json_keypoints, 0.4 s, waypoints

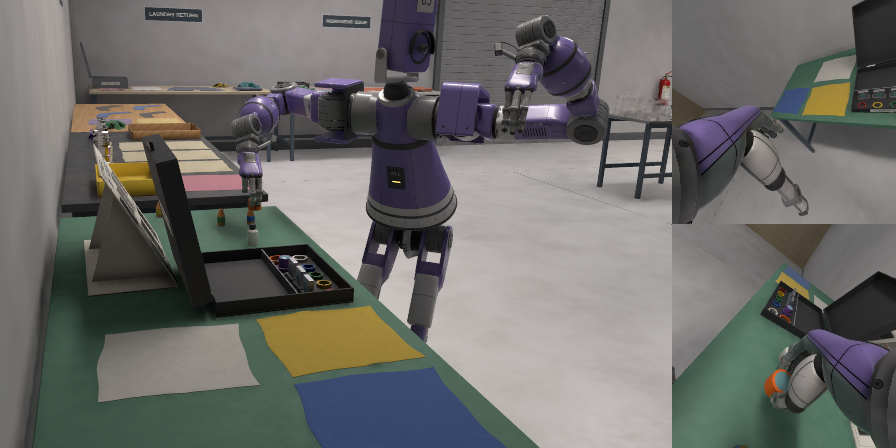R 241 -358 97, 0 0 -100, 81 58 0, 31, tips 16 23 124, 24 69 125, 6 68 125, -10 43 55. L 350 364 383, 0 0 -100, -100 0 0, 96, tips 15 12 123, 21 -106 124, 4 -106 125, -13 -107 122. Base. Camera 1854 599 556, -88 -38 -27, -41 91 3
{"right": {"points": [240.8, -358.2, 216.6, 220.6, -372.7, 96.5, 261.9, -343.3, 96.7], "thumb": [15.5, 22.6, 124.0], "index": [23.6, 68.7, 125.0], "middle": [6.1, 68.0, 125.2], "ring": [-10.0, 42.8, 55.3]}, "left": {"points": [350.4, 364.2, 502.6, 292.2, 364.4, 382.7, 408.2, 364.3, 382.5], "thumb": [15.0, 12.0, 123.1], "index": [21.1, -105.7, 124.2], "middle": [4.0, -106.2, 125.3], "ring": [-12.6, -106.9, 121.5]}, "base": [0.0, 0.0, 0.000]}

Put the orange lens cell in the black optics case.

{"right": {"points": [368.5, -262.6, 226.3, 352.3, -271.1, 106.3, 384.2, -253.8, 106.3], "thumb": [16.4, 37.6, 120.5], "index": [22.6, 61.2, 123.3], "middle": [5.9, 59.6, 122.5], "ring": [-10.0, 42.0, 55.8]}, "left": {"points": [350.8, 364.2, 502.9, 292.7, 364.3, 382.9, 408.7, 364.2, 382.8]}, "base": [0.0, -0.3, 0.000]}
